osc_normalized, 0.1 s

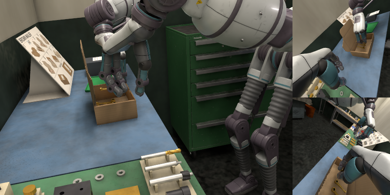R 781 86 957, -1 0 -100, 16 99 0, 5, tips 22 45 153, 30 70 155, 5 71 154. L 839 356 1030, -1 0 -100, -64 77 1, 27, tips 21 -34 153, 30 -82 154, 6 -82 155. Base. Camera 1034 920 1243, -36 -85 -38, -91 41 -9

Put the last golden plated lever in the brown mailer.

[0.000, 0.000, 0.000, 0.000, 0.000, 0.000, 1.00, 0.000, 0.000, 0.000, 0.000, 0.000, 0.000, 0.000, 0.000, 0.000, 0.000, 0.000, 0.000, 0.000, 0.000, 0.000, 0.55, 0.000, 0.000, 0.000, 0.000, 0.000, 0.000, 0.000, 0.000, 0.000, 0.001, 0.002, 0.000]
